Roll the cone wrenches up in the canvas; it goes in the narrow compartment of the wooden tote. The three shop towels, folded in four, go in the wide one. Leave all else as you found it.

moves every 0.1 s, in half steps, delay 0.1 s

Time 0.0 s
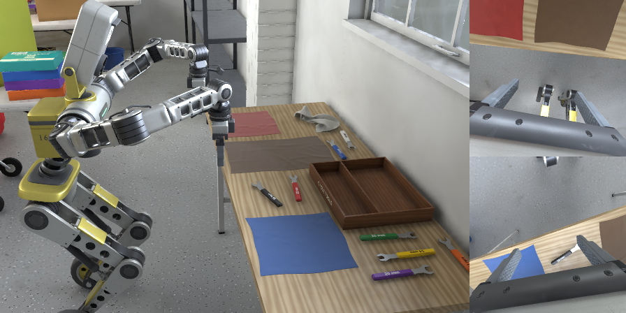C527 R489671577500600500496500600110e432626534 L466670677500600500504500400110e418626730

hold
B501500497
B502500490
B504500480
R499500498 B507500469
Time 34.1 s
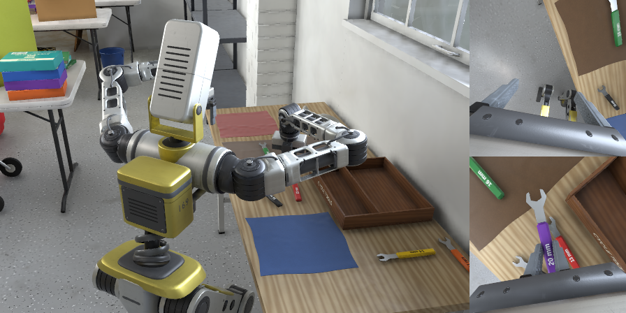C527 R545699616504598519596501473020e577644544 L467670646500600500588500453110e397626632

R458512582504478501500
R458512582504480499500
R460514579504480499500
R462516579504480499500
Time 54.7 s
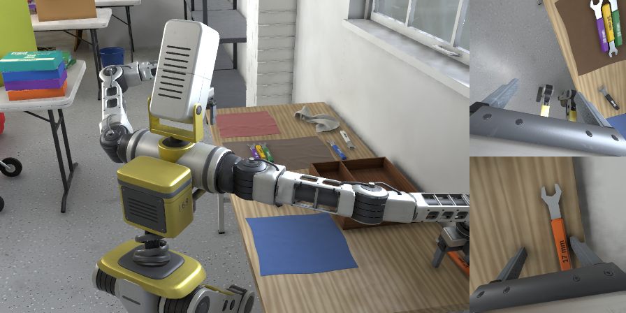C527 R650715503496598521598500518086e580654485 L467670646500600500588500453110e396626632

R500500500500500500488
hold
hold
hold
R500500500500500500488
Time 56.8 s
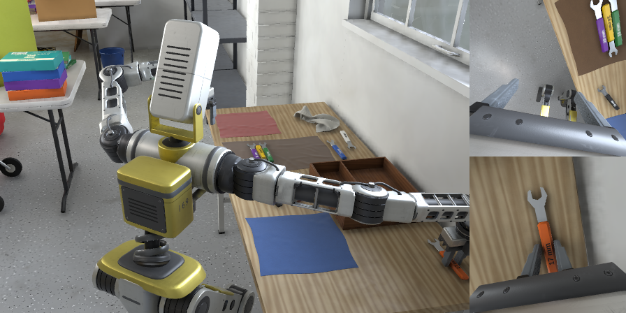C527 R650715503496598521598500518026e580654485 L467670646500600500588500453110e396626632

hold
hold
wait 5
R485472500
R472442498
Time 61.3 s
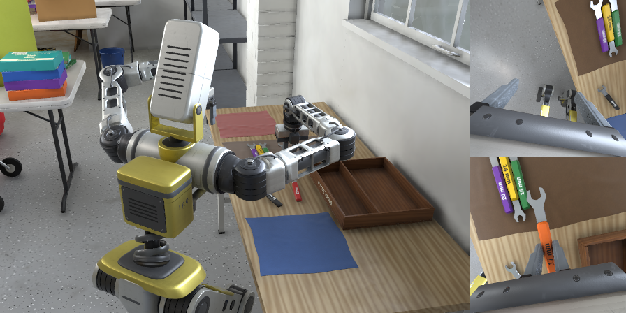C527 R546698632496598520599500517020e571646556 L467670646500600500588500453110e397626632

R446514569
R445516567
R443514568
R446514569
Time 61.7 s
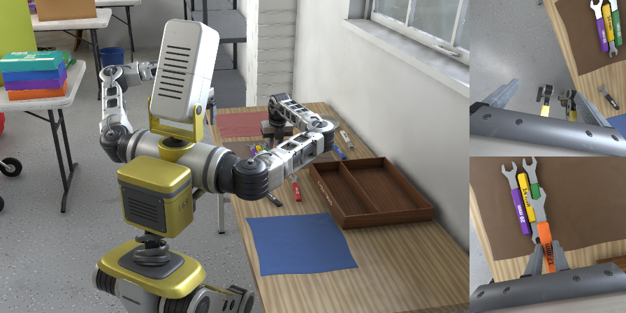C527 R534701647496598520599500517020e558648570 L467670646500600500588500453110e397626632

R446514569
R449516564
R459518550
R475522533
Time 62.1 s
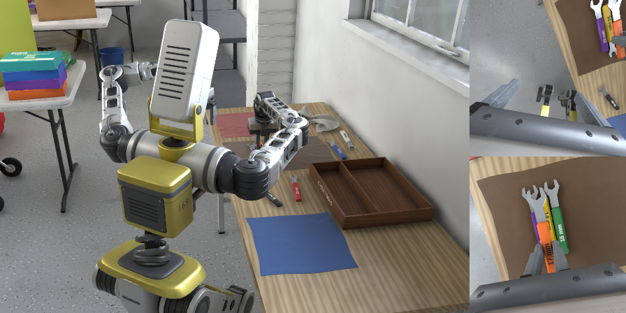C527 R523705661496598520599500517020e540651581 L467670646500600500588500453110e396626632

R488528516
R497528505
R502518499
hold
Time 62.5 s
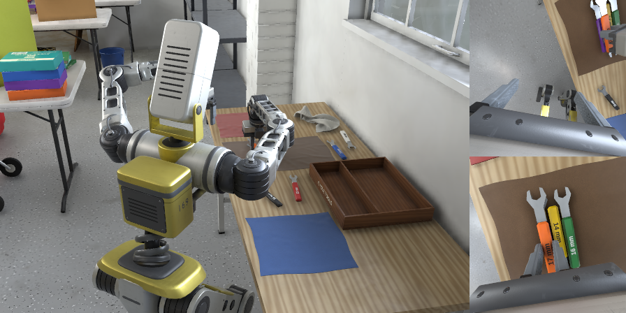C527 R520710664496598520599500517020e536654582 L467670646500600500588500453110e397626632

hold
R500504500
R500510500
R500510500
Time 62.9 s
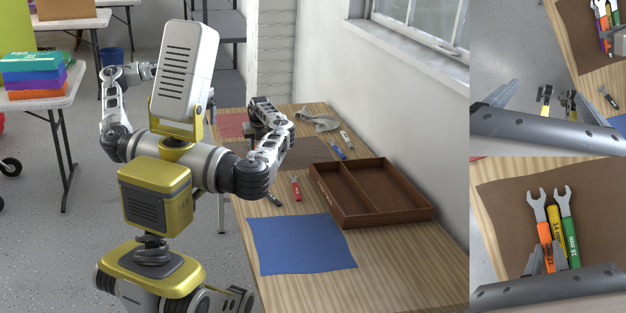C527 R520711664496598520599500517020e536655582 L467670646500600500588500453110e396626632

R500504500500502500510
R500500500500502500507
R500500500500500500500
hold
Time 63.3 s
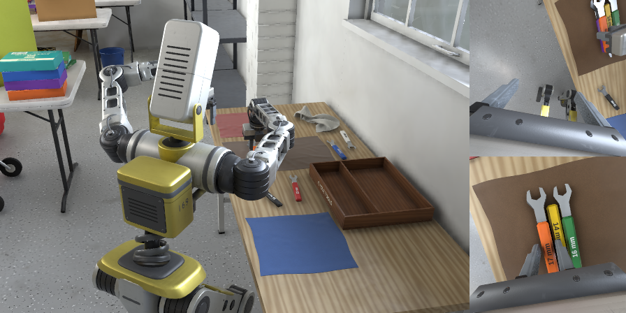C527 R520712664497598520599500516027e536655582 L467670646500600500588500453110e396626632

hold
hold
R499474496
R501450489500498500503
R506454465503494501500
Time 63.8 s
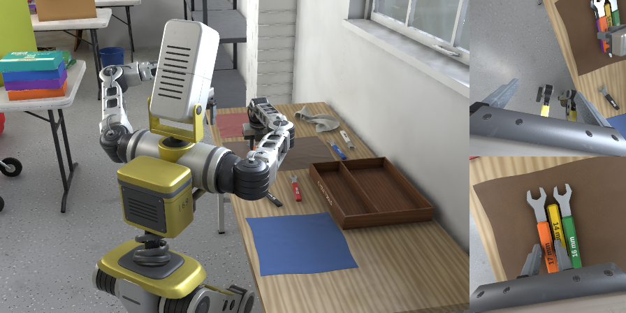C527 R520709664497598520599500517027e538652581 L467670646500600500588500453110e396626632

R506478439503492501503
R511488419503490501500
R510492405503488501503
R511492398501486504500
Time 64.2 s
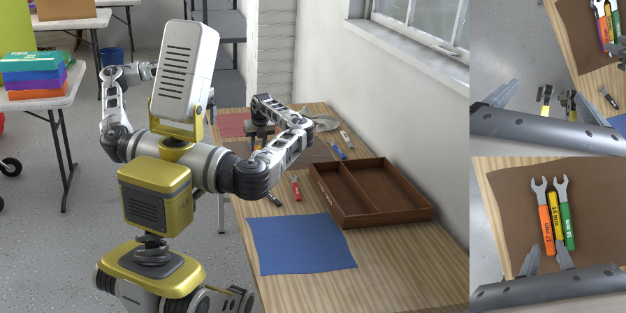C527 R522703650495597522597500523034e557649570 L467670646500600500588500453110e396626632

R511492398501486504500
R511494398503486501500e567490425
R511496400503486501504
R510500405501486502500
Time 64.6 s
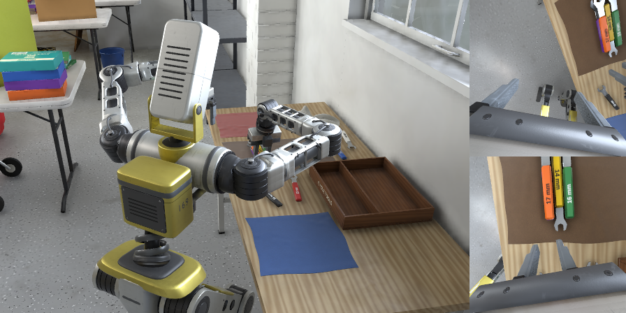C527 R524702628491597524594500533038e572647554 L467670646500600500588500453110e396626632

R510502409501488502500
R509508414503488501500
R508512418503488501504
R507514420501490502500
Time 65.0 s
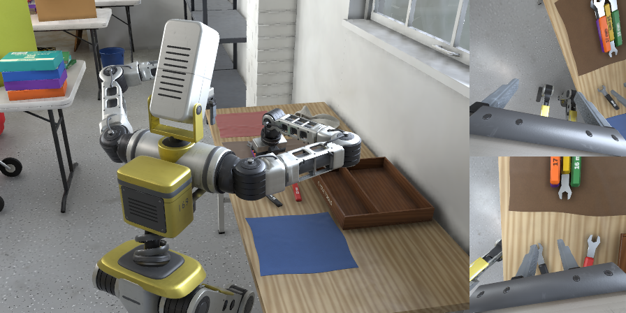C527 R526702610488596526591500541042e580649539 L467670646500600500588500453110e396626632

R507514422503490501500
R507516422503490501500
R507516422503490501500
R508510443501492502500
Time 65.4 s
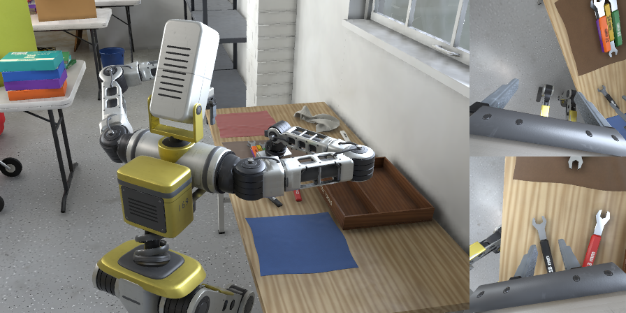C527 R528705593485595527588500548042e585652522 L467670646500600500588500453110e396626632

R502504474
hold
R500502500
hold
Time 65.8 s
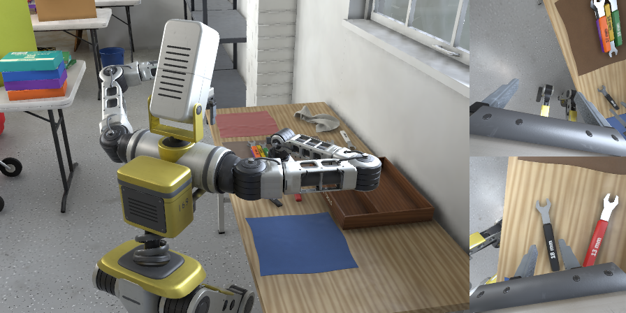C527 R528706587484595527586500550042e585652519 L467670646500600500588500453110e396626632

R500500500
hold
R501504502
R503520503502504499500e500502500
R505536503500506500500e502506499
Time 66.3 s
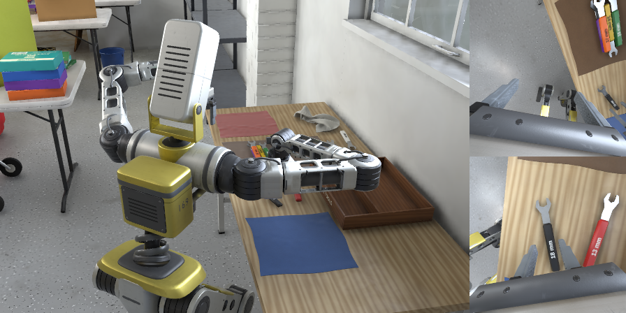C527 R529707588484595527587500550042e585652519 L467670646500600500588500453110e396626632

R504534501500504500500
R502524499
R500518500
R500516500
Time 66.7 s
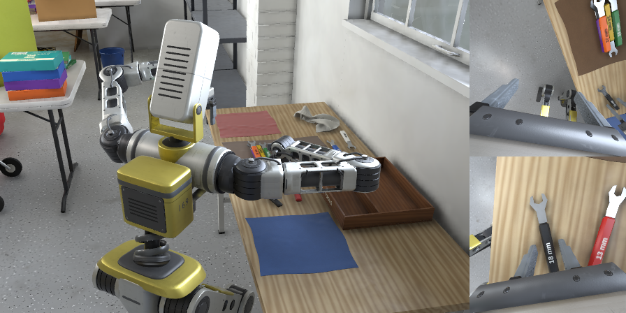C527 R529714588485595527588500548042e585654519 L467670646500600500588500453110e396626632

hold
hold
R500500500500502500460
R500500500500502500460
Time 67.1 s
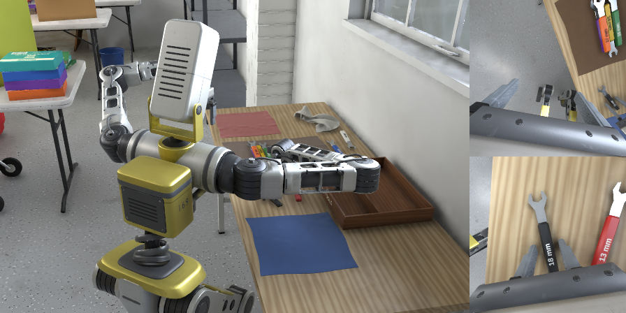C527 R529715588485595527588500547042e585655519 L467670646500600500588500453110e396626632

R499500498500500500469
hold
R500500500
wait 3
R500468500
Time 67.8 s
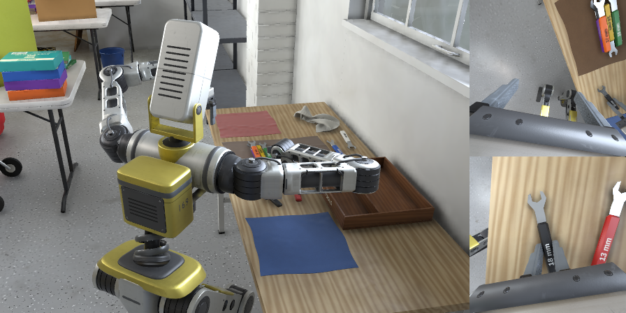C527 R529715588485595527588500547020e585655519 L467670646500600500588500453110e396626632

R501440502
R501434516499502498500
R502450533499504498500
R502472560500506500500
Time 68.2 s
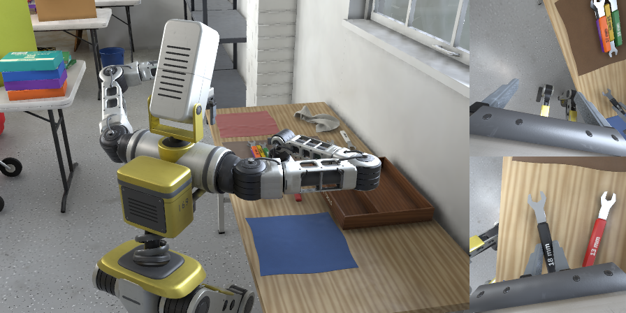C527 R530704590486595527589500546020e585650522 L467670646500600500588500453110e396626632

R503490583500510500500
R502500596500512500500e482492577
R503500597500512500500e475490577
R503500597502512499500
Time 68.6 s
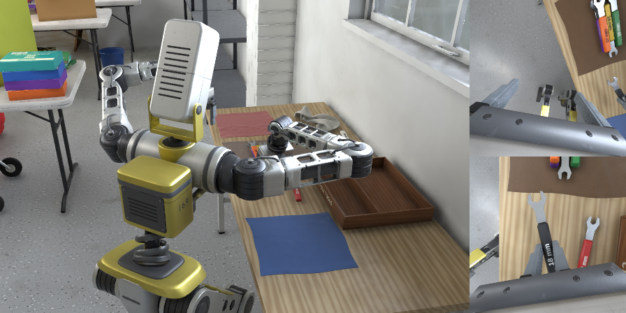C527 R530702607488595527592500540020e581648538 L467670646500600500588500453110e396626632

R503502597502512499500
R505500597502512499500
R504502595502512499500
R504504593502510499500
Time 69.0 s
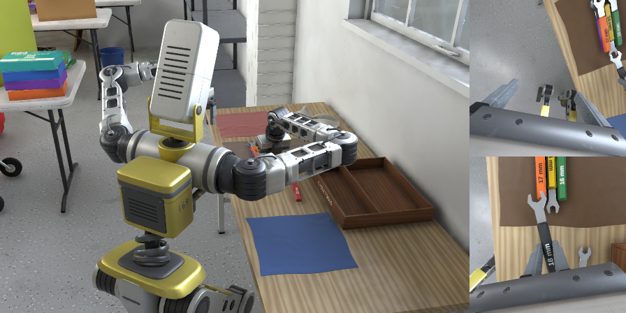C527 R531702628490595528595500532020e573649553 L467670646500600500588500453110e397626632

R503504591502510499500
R504504589502510499500
R504506589502512499500
R504508589502512499500
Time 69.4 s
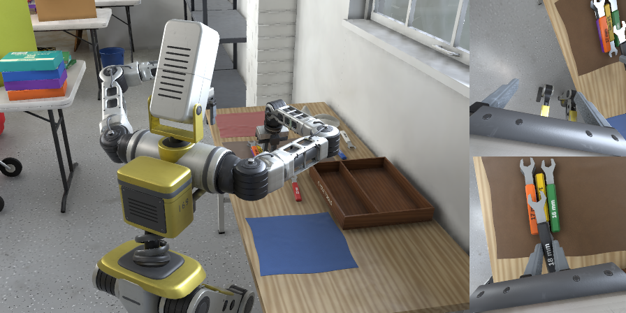C527 R531703647492595529597500524020e562651566 L467670646500600500588500453110e397626632

R503508585502510499500
R503512572502508499500
R504516553502506499500
R503524530
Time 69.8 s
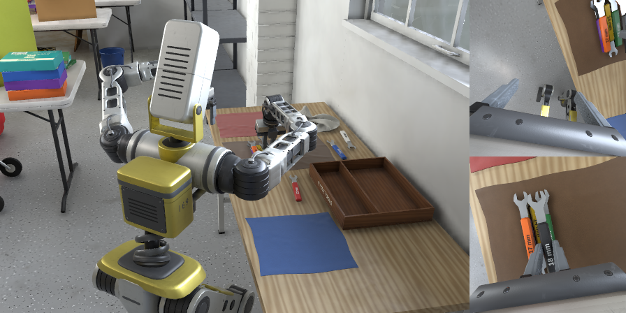C527 R532706664494595530598501518020e547653577 L467670646500600500588500453110e397626632

R503530510
R503528501
R500518500
R500510500
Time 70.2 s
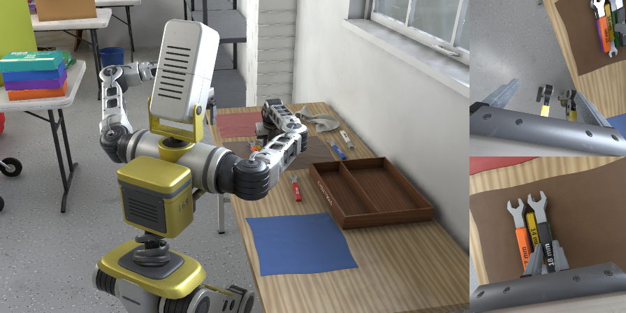C527 R532711666494595530599500517020e546656578 L467670646500600500588500453110e397626632

R500504500500500500510
R500500500500500500507
R500500500
hold
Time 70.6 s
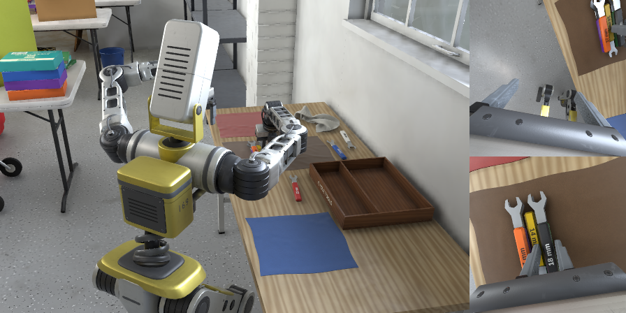C527 R532712666494595530599500517027e546656578 L467670646500600500588500453110e396626632

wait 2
R500474500
R503448495499500498500
R513438475497494497500
R523448453494488495503
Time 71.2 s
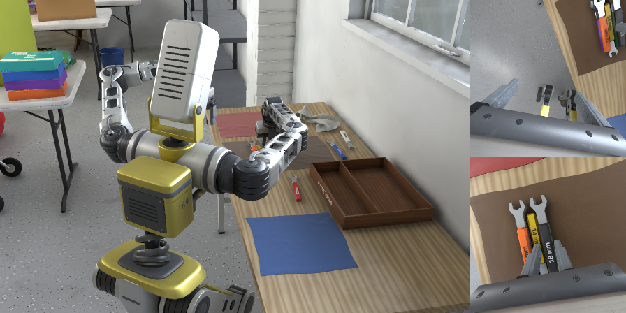C527 R533705665495595530598499518027e548652577 L466670646500600500588500453110e396626632

R532454436494484495500
R536458426492480494500
R540464421491478492500
R542472418491478492503
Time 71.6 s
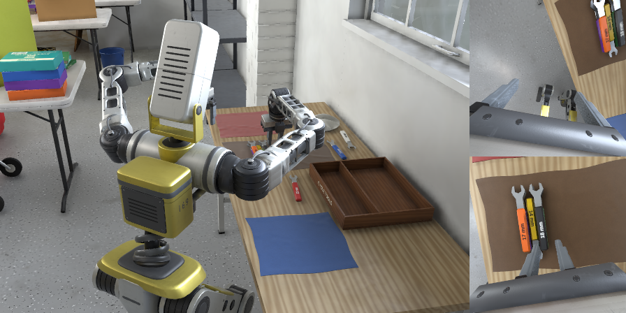C527 R540695651496597525595496530030e562646566 L467670646500600500588500453110e396626632

R542480414490476495500
R542486414490476495500e550482437
R542490414490476495500e545486436
R542492414490476495504
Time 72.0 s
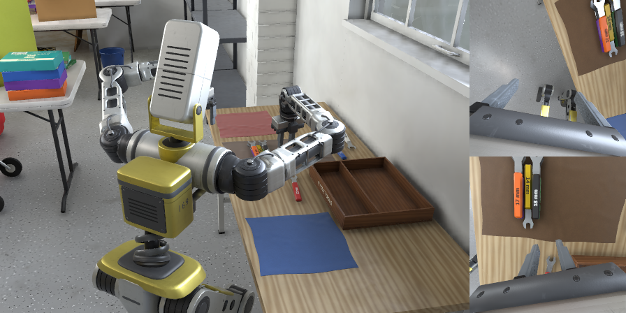C527 R548691633497598519588494546033e573643552 L467670646500600500588500453110e396626632

R544492413488476495500
R542492414488476495500
R542490414490476495500
R542490414491476497505
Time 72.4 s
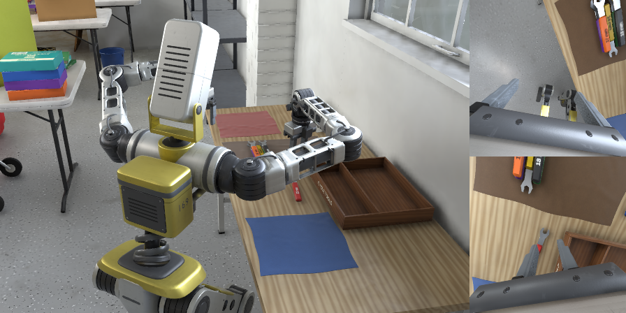C527 R558689614498599511579495562037e580643538 L467670646500600500588500453110e396626632

R542490414489476497500
R542492414489476497500
R544492413489476497500
R542492418489478497500
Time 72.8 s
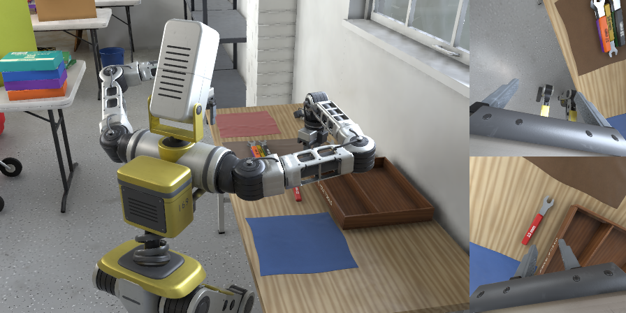C527 R567687596499600504566498575042e584644522 L467670646500600500588500453110e396626632

R525494451493486498500
R507498483498494501503
hold
hold
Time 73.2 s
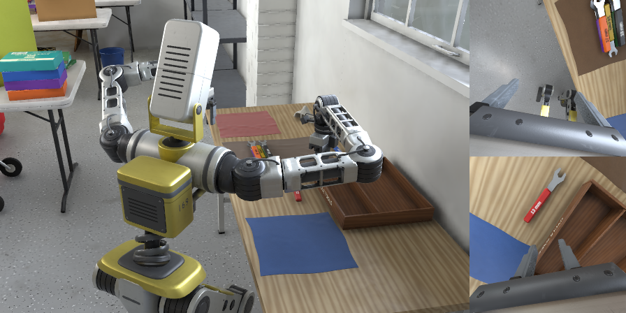C527 R571686587500600500559500581045e585644517 L467670646500600500588500453110e396626632

hold
hold
B500500503
B500500511
B500500524
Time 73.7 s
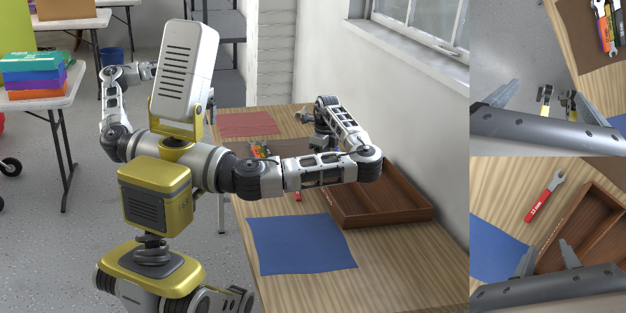C527 R571686588500600500559500581045e585644519 L466670646500600500589500453110e395626631

L498500501 B500500537
R499500503 B500500548
L498500501 B500500557
B500500565
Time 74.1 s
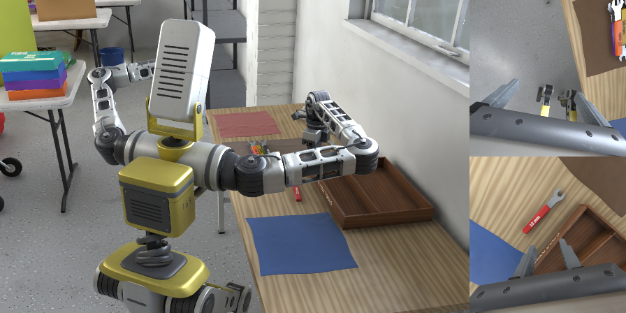C527 R563686601500600500549500587045e585644536 L452670646500600500593500464110e382626622

B500500572
R498500501 L497500499 B500500576
B500500578
B500500577
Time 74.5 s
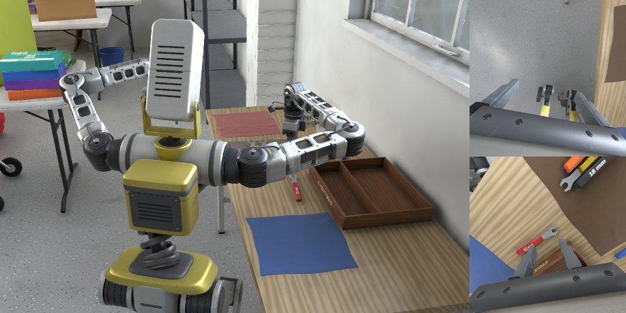C527 R544686622500600500529500596045e579644565 L426670643500600500599500485110e362626603

B500500575
B500500570
B500500563
B500500555
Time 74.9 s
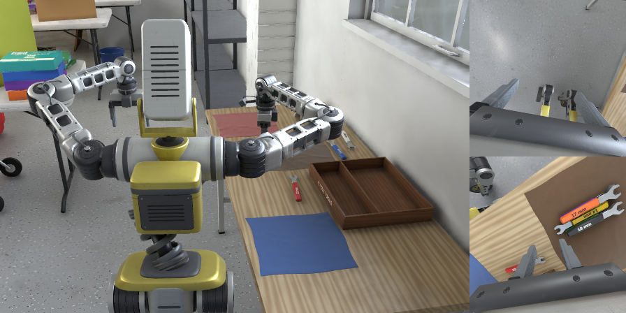C527 R521686639500600500507500600045e569644590 L401670633500600500600500507110e348626582

R502500499 L503500501 B500500545
B500500533
B500500521
R502500499
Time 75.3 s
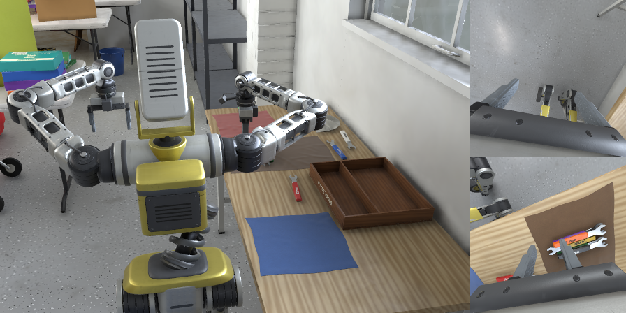C527 R507686646500600500495500600045e562644601 L389670626500600500598500519110e343626570

L503500501 B504500501
R502500499 B512500499
B521500499
B529500499
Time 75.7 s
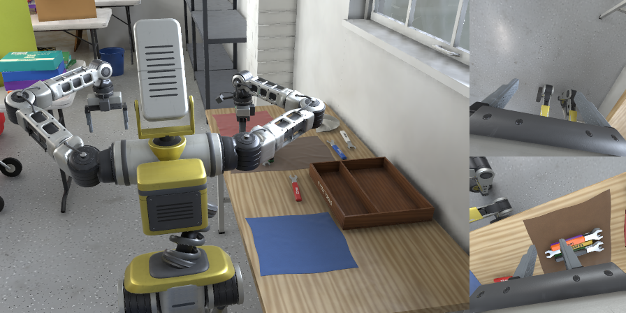C527 R506686649500600500494500600045e561644606 L388670629500600500598500520110e342626575

B537500499
B544500499
B551500499
B557500499
